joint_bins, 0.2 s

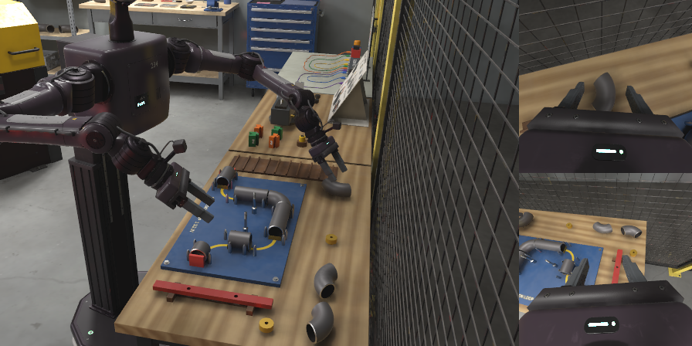R joints 80 90 -78 113 -42 6 -94, 556 -333 238, 66 38 -64, 50 -87 0, 63. L joints 67 57 -79 84 -40 -21 -82, 668 311 71, 63 -6 -78, -11 -99 0, 78. Torso joints 744. Base. Camera 1081 -1144 818, -39 80 -45, 89 45 2

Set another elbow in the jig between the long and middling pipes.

128 128 128 128 128 128 128 146 127 127 127 127 130 128 127 181 128 128 128 128
